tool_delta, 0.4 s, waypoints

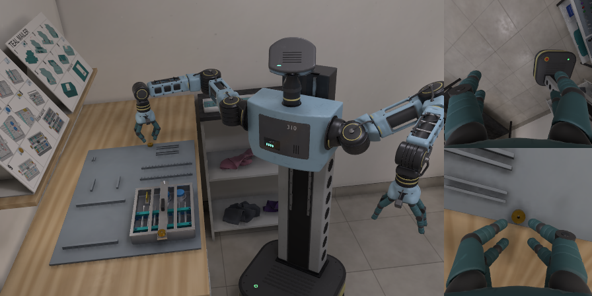R -392 933 1691, 0 100 -1, -94 0 -34, 31, tips 19 -24 131, 19 24 131, -19 24 131, -19 -24 131. L 469 869 986, 0 100 0, -85 0 53, 112, tips 19 66 131, 19 -66 131, -19 -66 131, -19 66 131. Base. Camera 980, -3 51 86, 100 6 0

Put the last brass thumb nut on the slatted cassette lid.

R500501500500499500501t500500500i500499500m500500500r500500500 L500500500500500500500
